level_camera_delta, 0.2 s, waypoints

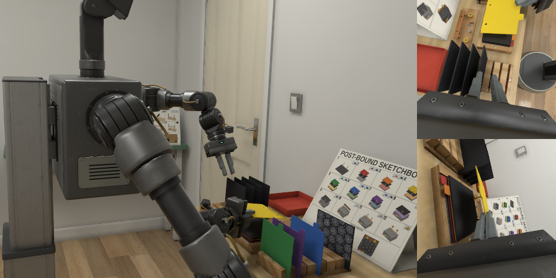R 143 447 1260, 58 14 80, 15 -99 7, 1. L 86 384 1532, 33 85 -41, -91 16 -39, 20. Base. Camera 544, 1 17 99, 100 -3 0

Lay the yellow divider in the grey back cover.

R500501500501500499499 L509501523495500514500 B500500500
